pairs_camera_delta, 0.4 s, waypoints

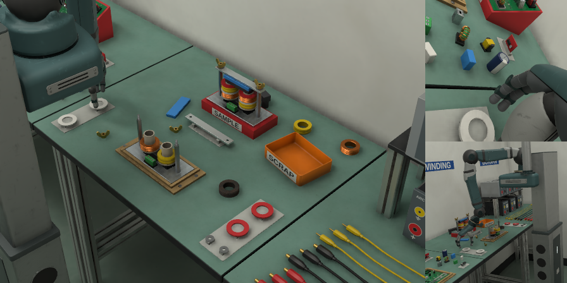R -336 -135 1923, 1 77 64, 3 -64 77, 61, tips 15 8 124, 24 85 125, 7 85 126. Base. Camera 1136, -1 -78 -62

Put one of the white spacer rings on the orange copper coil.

position x=-1 y=+18 z=+15 rotation rx=+0.0 ry=+0.1 rz=+0.0 thumb thumb_x=-1 thumb_y=-1 thumb_z=+0 index index_x=+0 index_y=+0 index_z=+0 middle middle_x=+0 middle_y=+0 middle_z=+0 | base forward=+0 left=+0 turn_left=+0.0
